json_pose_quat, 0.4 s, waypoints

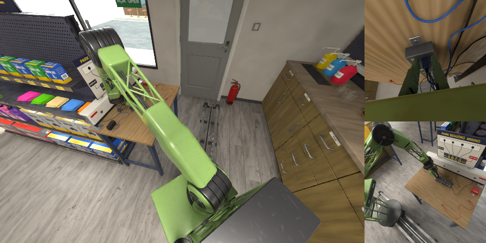R 975 129 889, 38 -37 -85, 71 71 1, 27. Base. Camera 7 155 1652, 56 -33 -76, -51 -86 0
{"arm": {"position": [0.975, 0.129, 0.889], "rotation": [0.255, 0.368, 0.888, -0.100], "gripper": 0.027}, "base": [0.000, 0.000, 0.000]}

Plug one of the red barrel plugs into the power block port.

{"arm": {"position": [0.969, 0.135, 0.901], "rotation": [0.256, 0.368, 0.888, -0.100]}}
